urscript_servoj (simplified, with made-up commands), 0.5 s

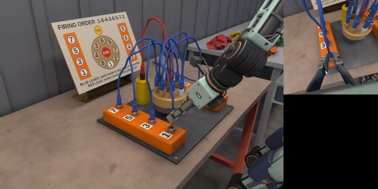R joints -90 38 -14 107 -48 41 119, 295 464 925, 62 -2 -79, -2 -100 1, 16. Torso joints 365. Base. Camera -32 1007 1311, 58 -68 -45, -76 -65 0
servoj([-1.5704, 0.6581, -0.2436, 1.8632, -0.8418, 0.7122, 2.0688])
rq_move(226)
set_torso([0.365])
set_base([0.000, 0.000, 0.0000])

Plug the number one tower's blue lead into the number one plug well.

servoj([-1.5760, 0.6950, -0.2474, 1.8461, -0.8437, 0.7140, 2.0864])
rq_move(255)
